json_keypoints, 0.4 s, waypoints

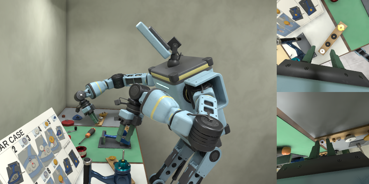R 485 -344 27, -54 24 -81, -39 -92 -1, 22. L 444 279 167, 29 2 -96, -81 -53 -25, 50. Base. Camera 660 1098 540, -30 -93 -19, -95 30 7
{"right": {"points": [550.1, -372.5, 123.7, 493.3, -324.7, 27.1, 477.2, -363.2, 26.6]}, "left": {"points": [409.8, 276.5, 281.7, 416.0, 260.0, 157.9, 472.7, 297.1, 175.6]}, "base": [0.0, 0.0, 0.000]}

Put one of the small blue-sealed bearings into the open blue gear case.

{"right": {"points": [549.8, -371.8, 123.3, 489.2, -334.3, 26.2, 481.5, -352.8, 26.0]}, "left": {"points": [409.8, 276.6, 281.6, 416.0, 260.0, 157.9, 472.6, 297.2, 175.5]}}
